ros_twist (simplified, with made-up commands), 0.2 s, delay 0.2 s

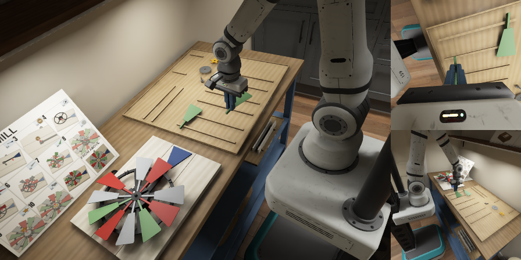R 397 6 116, 1 -1 -100, 100 -2 1, 5. Base. Camera -30 615 744, 51 -50 -70, -78 -61 -13

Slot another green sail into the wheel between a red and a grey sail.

twist: {linear: {x: 0.025, y: 0.241, z: -0.002}, angular: {x: -0.01, y: -0.02, z: -0.26}}
gripper: {position: 0.000}
cmd_vel: {linear: {x: 0.000, y: 0.000}, angular: {z: 0.00}}
